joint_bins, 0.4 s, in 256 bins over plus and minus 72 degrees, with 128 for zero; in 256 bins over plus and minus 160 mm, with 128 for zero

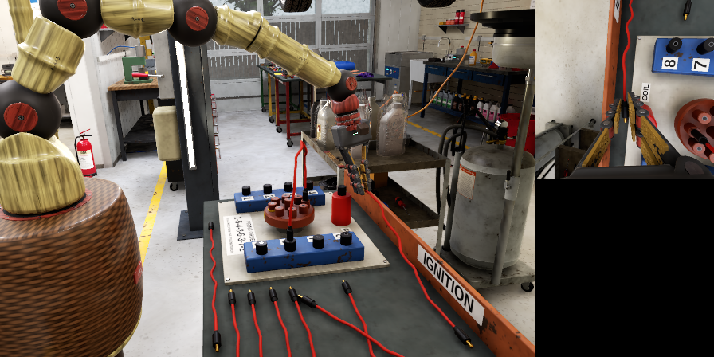R joints -20 32 54 34 -15 52 -74, 776 213 140, 21 -14 -97, -96 -23 -17, 14. Torso joints 337. Base. Camera 478 -814 548, 3 94 -34, 100 -5 -4

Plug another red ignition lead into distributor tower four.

110 109 144 139 80 132 157 0 128 128 128 128
